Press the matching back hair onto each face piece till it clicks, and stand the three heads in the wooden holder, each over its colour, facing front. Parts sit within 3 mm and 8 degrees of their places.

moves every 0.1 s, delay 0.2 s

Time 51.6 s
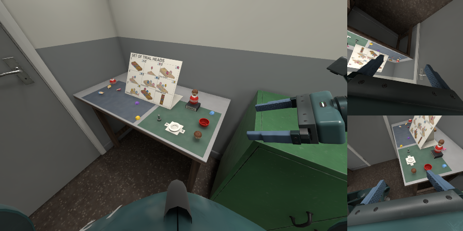C541 R552558306436559549558495581110e617588251 L365555261493568573400495495110e413480269

hold
B501501499
B504504497
B509509495
B514514492
B519518489
B523521486
B527525483
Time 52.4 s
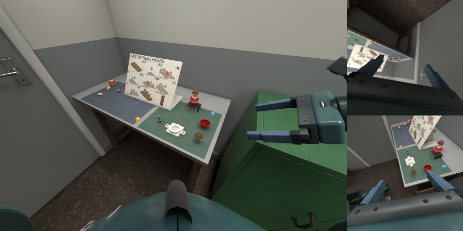C541 R552558306436559550558495581110e616588251 L365554261493568573400495495110e413480269

B530528481
B533531479
B535533478
B538535477
B540537476
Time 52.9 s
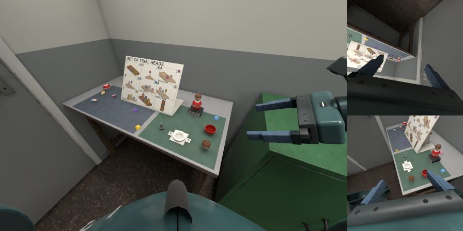C541 R552558306436559550558495581110e617588251 L365555261493568573400495495110e413480269

B541538474
B542539474
B542539474
B541538475
B540537475
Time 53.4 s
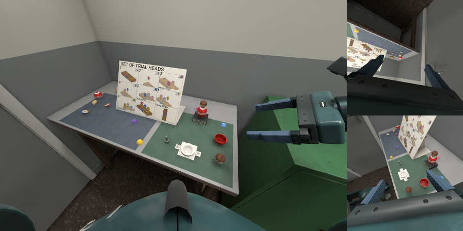C541 R552558306436559550558495581110e617588251 L365555261493568573400495495110e413480269

B538536476
B537534477
B534532479
B531529481
B527526483
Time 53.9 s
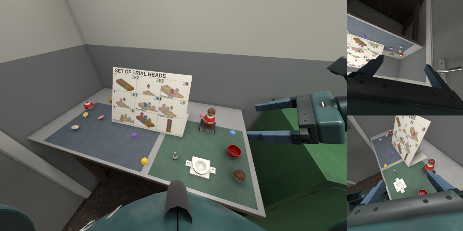C541 R552558306436559550558495581110e617588251 L365555261493568573400495495110e413480269

B523522485
B519518488
B515514491
B511510494
B506506496
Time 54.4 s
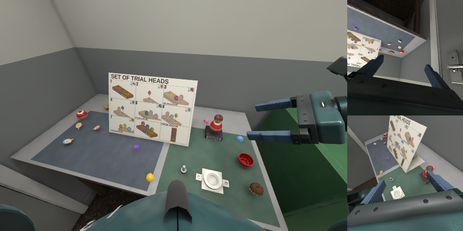C541 R552558306436559549558495581110e616588251 L365555261493568573400495495110e413480270

hold
hold
hold
hold
hold
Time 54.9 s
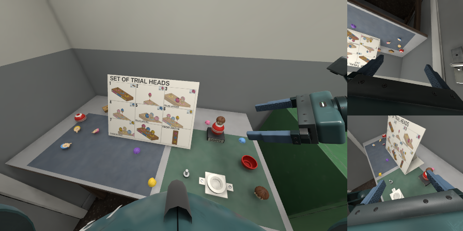C541 R552558306436559550558495581110e617588251 L365555261493568573400495495110e413480269

R499488499500499499500 L503497487494495499493
R496476499499498497493 L507494475488491497484
R492472498499495494500e523449516 L510491471484488497500
R487475496499493492500e521444514 L511490472483487496500
R483480495498492492489e511449519 L513487473482485496492
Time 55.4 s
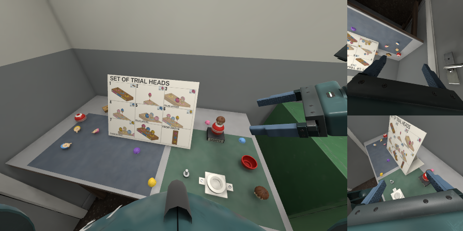C541 R550551305436561548556494582104e620581254 L367553254489576564401497487094e415480272

R475486494498491491500e495465537 L517484474481483497500
R468493493498490490489 L521481476479482498493
R462501492498489489500 L524478480478480498500
R459509492498489490493 L527476484477478499494
R459516492498489492500 L529476488476477501500
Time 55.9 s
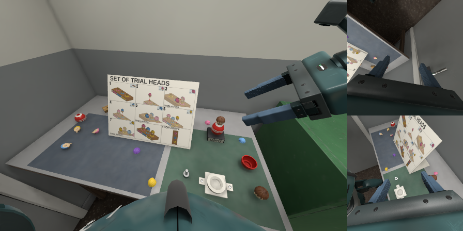C541 R538544302441573535541489591083e621559270 L376545241479593530409492460079e426487286

R460521492498490493493 L531476491476477503492e520553537
R461524492498490493500 L531476493476477504500
R462527492498491493493 L531476493476478504493
R464530492498491494500 L531475495475478503500
R466532492498491495494 L531473496475478503493
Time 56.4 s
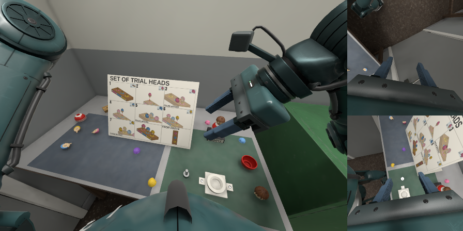C541 R516553298447582521521489597065e604555291 L392532236472594479433465435060e438511305

R467534493497491495500 L531472499474478503500
R468535494497491495494 L531471502474479502495e488546506
R470537494498492495500 L530471507475478501500
R472538494498492495496 L531473511476477500500
R474539494498491496500 L533478516476476500500
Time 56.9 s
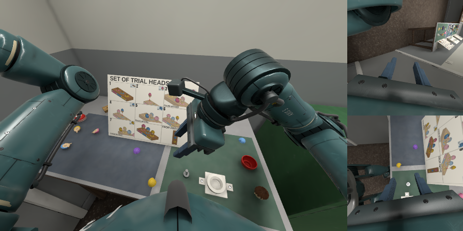C541 R498571295453588509504492600050e588561300 L408518235484572432461432438046e438537312

R476541495497491496500 L534483520477475500500
R479543495497491496500 L535489523479473501500
R481544495497492496500 L535494525481472502500
R484545496498492497500 L535499527483472502500e477537487
R487545497498494497500 L535503528484472503500e475536484
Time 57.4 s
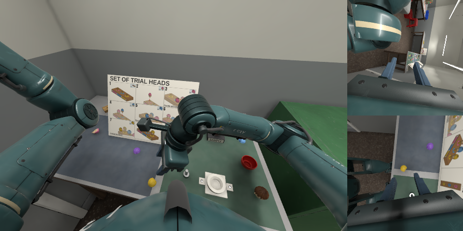C541 R486593292460592498488497599046e576571302 L426509245520539410487410458046e430558310

R491539498499496498500 L534508529485471503500
R494529499 L533512530486470504500
R497516500 L533515532487471505500
R499506500 L533516532489473506500
L529515528492478506500
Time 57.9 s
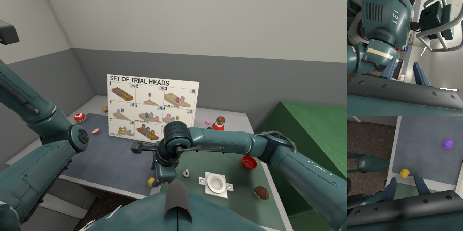C541 R480612290464593493480500598046e572580299 L443512260562517423508402484046e419576302

L522513521495483505500
L512508512498491503500
hold
hold
L500499500
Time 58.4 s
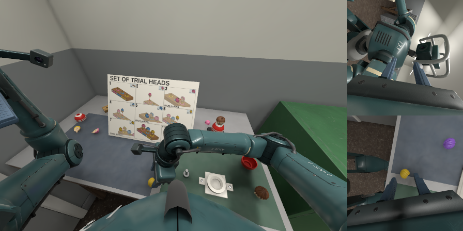C541 R480613290464593493480500598046e572581298 L455519271580516442519402499046e414584295

R499501500
R495506499499502501500
R490513497499503501500
R489518497
R491518497
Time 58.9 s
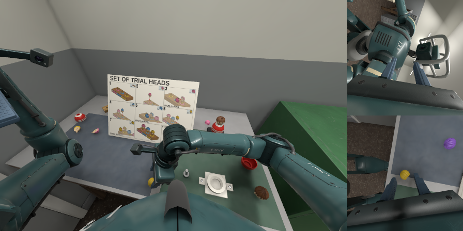C541 R478615290463593493483500599046e571582297 L455518271580516442519402499046e414584295

R495511499
R498504499
hold
R500500500500500500497
R500500500500500500496
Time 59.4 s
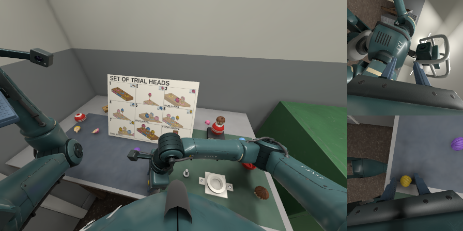C541 R475620289463593493483500599046e569585296 L455518271580516442519402499046e414584295

hold
R500500500500500500497
hold
R500500500500500500497
hold
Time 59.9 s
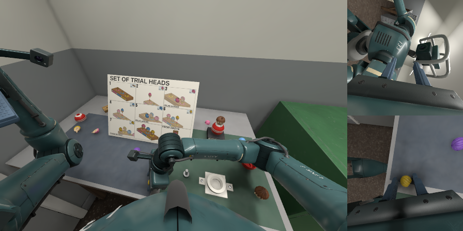C541 R475620289463593493483500599039e569585296 L455518271580516442519402499046e414584295

R500500500500500500497
hold
R500500500500500500497
hold
R500500500500500500497
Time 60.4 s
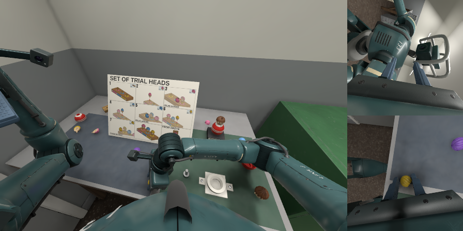C541 R475620289463593493483500599030e569585296 L455518271580516442519402499046e414584295

hold
hold
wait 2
R500491500 L510507508499494502500
R502481501500501500500 L521514517498488505500
R508470506500507501500 L531522524499485508500e494509490
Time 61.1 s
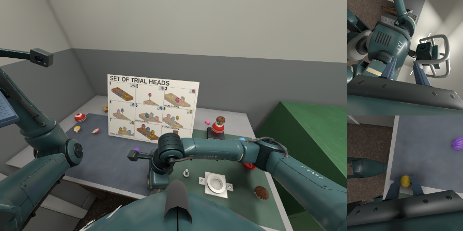C541 R475620289463593493483500599029e569585296 L455519272580516443519402499046e414584295

R517465512499513502500 L537527527501484510500e485506488
R526464518499516503500 L541532526505485511500e487504490
R532467522498515503500 L542535525507487512500
R536470525498514503500 L541536524507489512500
R538472525498514502500 L540538523507490513500
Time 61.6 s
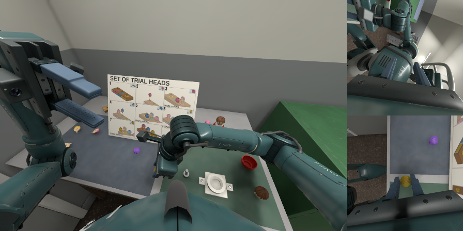C541 R484604295459591499501501600029e575579298 L473532284589531465534406503046e410588291

R538473526499513502500 L539539522507490513500
R538473526499512503500 L539539521507490513500
R540475527498512503500 L539539521506490514500
R540475527498512503500 L539539519505490514500
R540476527498513504500 L540539517506489514500
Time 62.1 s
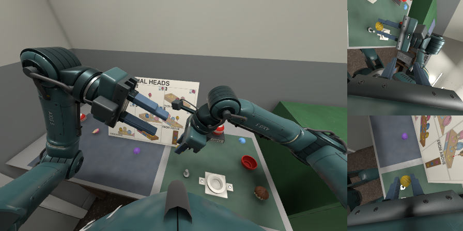C541 R504590308455589507524505597029e593572293 L493552295583554485555416500046e414589292

R539476527498513504500 L540539515506488513500e524499510
R539477527497514504500 L540539512507488513500e528500509
R537479526497515505500 L538538508506488512500e529501507
R530483521498514505500 L533531502504489509500e527501505
R521489514498512504500 L526522499501491505500e522503502
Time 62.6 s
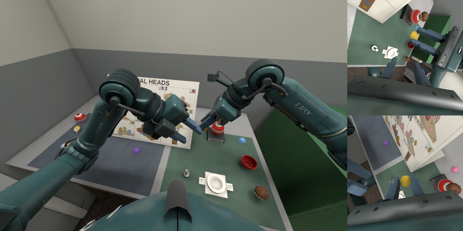C541 R525577322452587514546511588029e608565285 L514573303568573507573432505046e424588296

R510494508499507502500 L514512498500495502500
L505504499
hold
R500500500500500500500
hold
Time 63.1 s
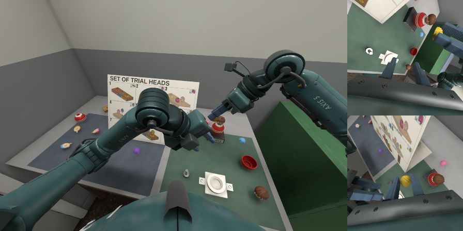C541 R532573328450585519557516580029e613563280 L522581303561578515577437511046e433589297

B500502503
B501506508
B502511514
B503516520
B504521525
B504525530
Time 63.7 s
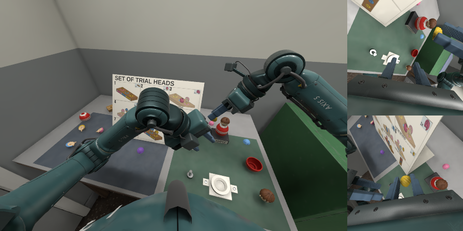C541 R532573328450585519557516580029e614563279 L522581303561577515577437511046e434589298

B505529535
B505532539
B506534542
B506536545
B506538547
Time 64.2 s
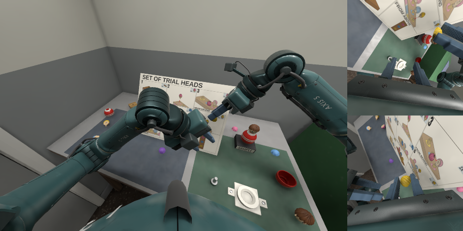C541 R532573328450585519557516581029e616563278 L522581303561577515577437511046e436589298

B506539549
B506540549
B506540549
B506539548
B506537546
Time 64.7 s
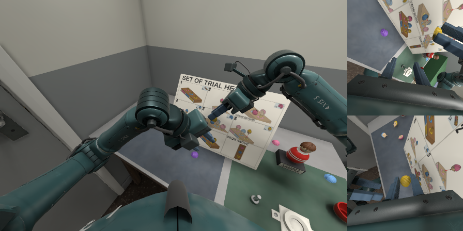C541 R532573328450585519557516581029e616563278 L522581303561577515577437511046e437589298

B505535543
B505533540
B505530537
B505526533
B504522528
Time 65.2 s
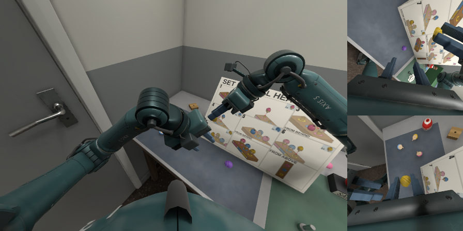C541 R533573328450585519557516581029e616563278 L522581303562577515577437511046e436589298

B503518523
B502514517
B502509511
hold
hold
